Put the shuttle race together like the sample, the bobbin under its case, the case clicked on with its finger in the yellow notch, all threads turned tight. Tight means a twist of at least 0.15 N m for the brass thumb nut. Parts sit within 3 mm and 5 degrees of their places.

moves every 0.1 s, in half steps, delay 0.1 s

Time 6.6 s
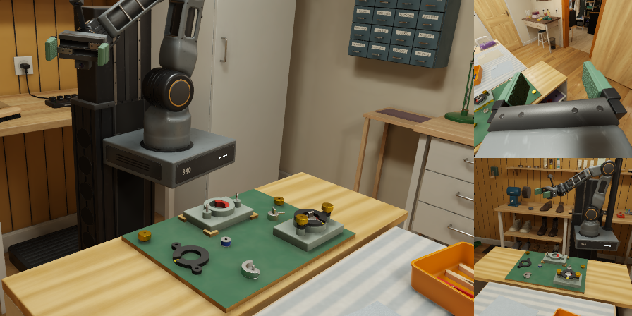C519 R416536497509507401401494491094e465493599

hold
B505500494
B516500479
B528499462
B533498452
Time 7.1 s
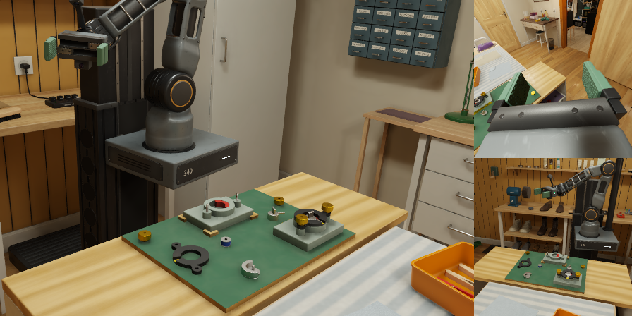C519 R416535495505506400400494495094e468493596

R499500498 B531499457
B520499474
R498500501
hold
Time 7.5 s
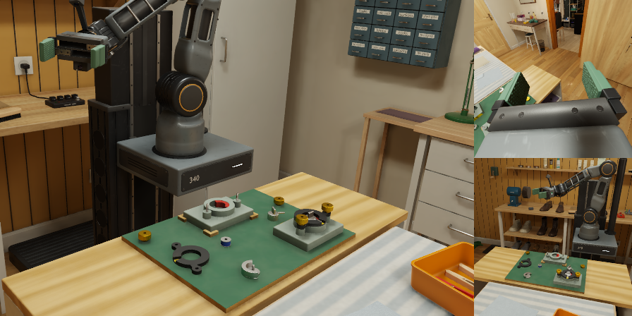C519 R414536491494507400400494505094e477493585

hold
hold
hold
hold
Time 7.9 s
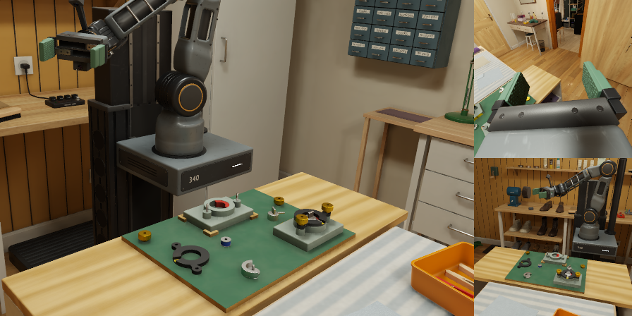C519 R414536491495507400400494505094e477493586

R503502498501498502500
R510506493502494506500
R527514483505480514500
R547524473510466525500
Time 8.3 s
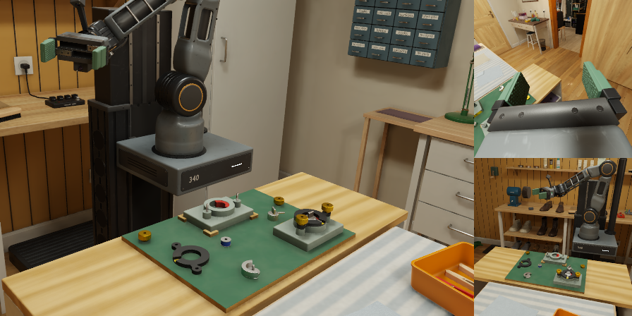C519 R416536490498507400400491501094e477493585

R571538459514450537500
R589548449515438548500
R600554443514428554500
R603556444511424556460
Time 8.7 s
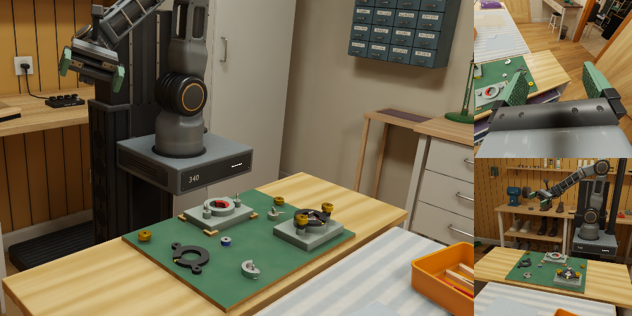C519 R432545481532523408415464462094e469492580

R603558444506422557460
R601560445505422558460
R598558447504422556460
R596558446501420556460
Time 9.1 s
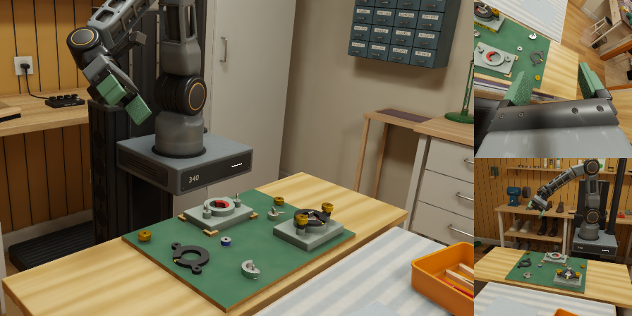C519 R454558469562548438470442425076e458492567

R595558444497420554464
R594560443495420555500
R593558444494422553500
R591558442491420553500
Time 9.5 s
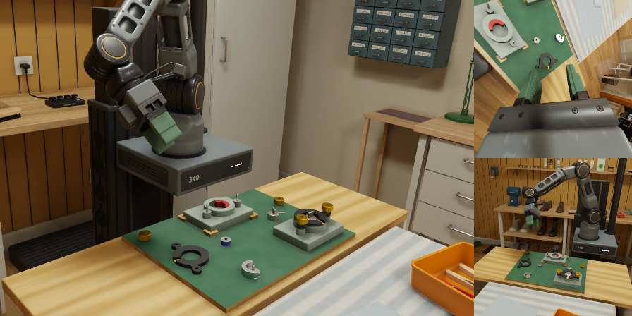C519 R474570456562574476540443429040e457497547

R590558440490420551500
R589558439488420553500
R588558437488422553500
R585558437487426551500
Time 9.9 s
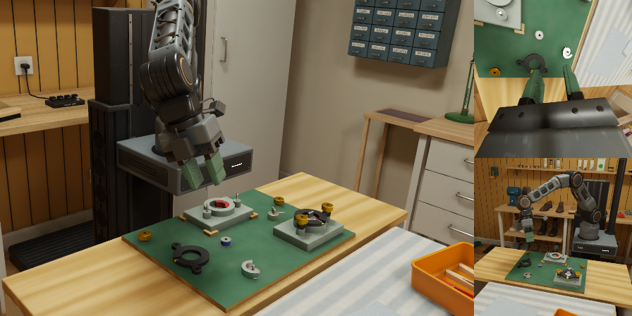C519 R493583443535594500590466473036e466509526

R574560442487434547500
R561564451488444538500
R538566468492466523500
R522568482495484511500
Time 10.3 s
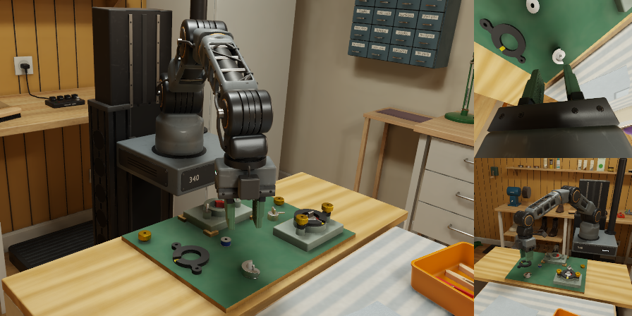C519 R508596432503600502598497519036e482528511

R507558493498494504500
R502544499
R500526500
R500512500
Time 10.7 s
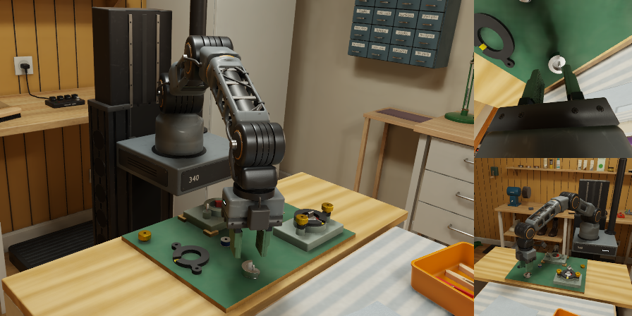C519 R510607430500600501597500524036e485535508

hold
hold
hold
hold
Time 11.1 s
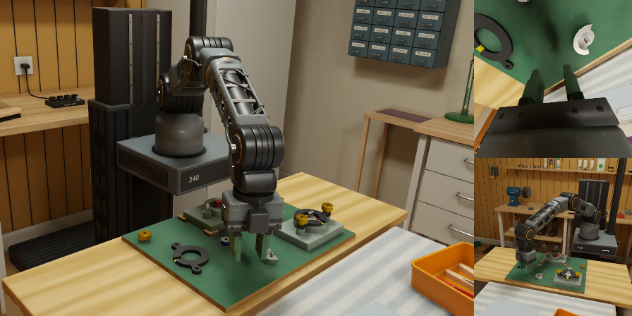C519 R510608430500600500597500524036e485536508

R500498500
R500492500
R503480505
R511474512
